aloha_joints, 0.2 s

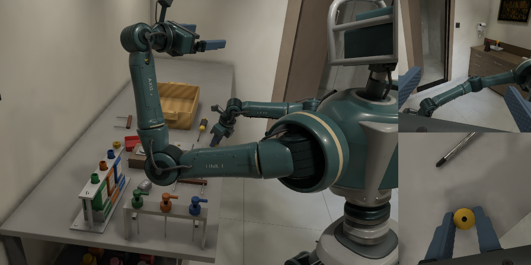R joints 64 11 -72 58 -129 68 30, 633 -63 18, 35 9 -93, 26 -97 1, 26. L joints 66 40 2 95 -54 91 -27, 398 226 554, 5 -100 -7, -99 -4 -14, 110. Torso joints 394. Base. Camera -294 806 748, 68 -57 -47, -62 -78 6
[1.148, 0.702, 0.028, 1.655, -0.935, 1.589, -0.478, 1.00, 1.118, 0.200, -1.254, 1.004, -2.248, 1.186, 0.529, 0.23, 0.394, 0.000, 0.000, 0.000]

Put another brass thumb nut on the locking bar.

[1.148, 0.702, 0.028, 1.655, -0.935, 1.589, -0.478, 1.00, 1.122, 0.202, -1.252, 1.011, -2.246, 1.192, 0.531, 0.00, 0.394, 0.000, 0.000, 0.000]
